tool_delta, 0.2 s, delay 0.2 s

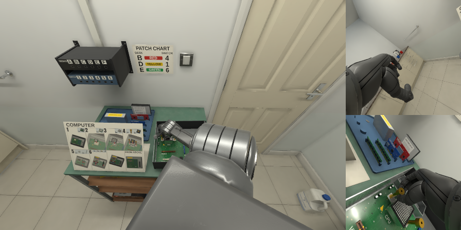R -70 690 494, -2 100 0, -39 -1 92, 10, tips 11 27 104, 20 51 105, 5 47 105, -8 36 47, -18 35 43. L -565 396 -103, -40 91 14, 71 40 -58, 28, tips 13 -11 91, 13 -67 92, 5 -36 62, -8 -34 55, -18 -33 50. Base. Head -60 46. Camera 773, 0 72 70, 100 0 0

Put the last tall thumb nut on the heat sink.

R501501500499498538490t504511497i499495498m500499499r500500500l500500500 L500499501500500500501t499501500i500500500m500500500l500500500 B500500500 E501500
